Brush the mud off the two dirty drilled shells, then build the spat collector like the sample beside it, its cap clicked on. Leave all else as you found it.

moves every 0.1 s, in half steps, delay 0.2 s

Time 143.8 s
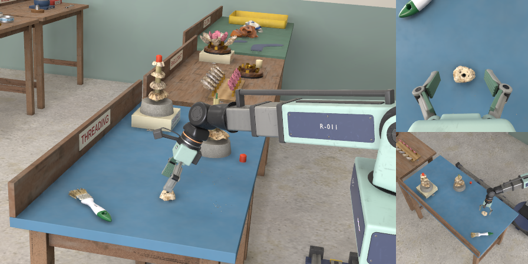C520 R485672617457590495490500600091e528615604

hold
hold
hold
R500518506500504500500
R500534513500506500500
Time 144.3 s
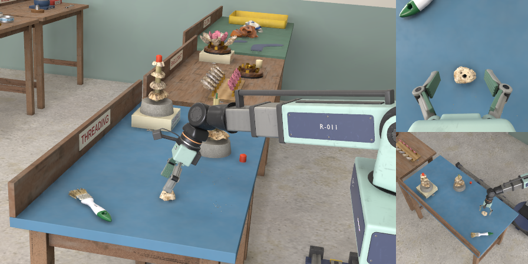C520 R485673617457590495489500599091e528616603

R500546513
R500544508
R499530502
R500514500
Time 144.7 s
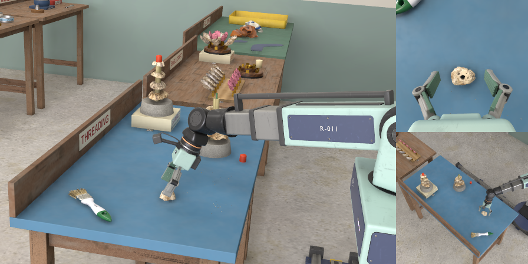C520 R485677619457590496492500600091e527620604

hold
hold
hold
R500500500500500500460
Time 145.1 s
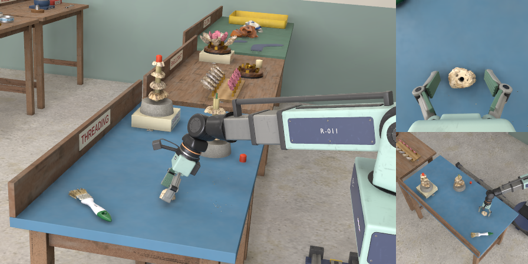C520 R485681619457590496492500600091e527623605

R500500500500500500460
R500500500500500500460
R500500500500500500460
R500500500500500500475
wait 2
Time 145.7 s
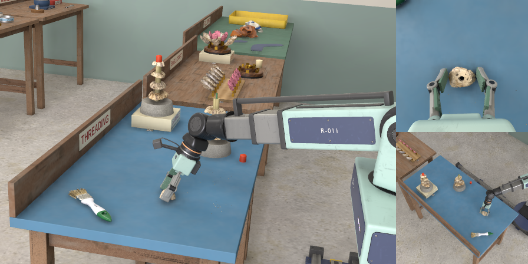C520 R485680619457590497492500600059e528622605

hold
R502464507500502500500
R508422515500504500500
R525394535500508500500
R540396554500510500500
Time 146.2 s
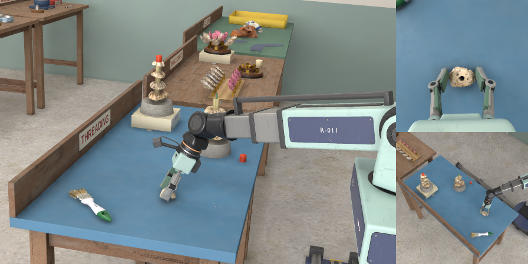C520 R485677620457590497493500600058e528621605

R548406569500514500500
R553410573500514500500
R555410573500514500500
R554412575500514500500
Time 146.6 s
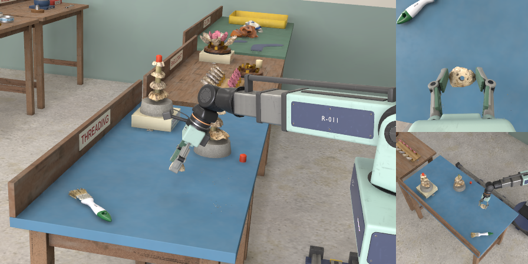C520 R492659629457590499499500600058e533606610

R554412577500516500500
R554414577500516500500
R552418583502516501500
R548426588502516501500
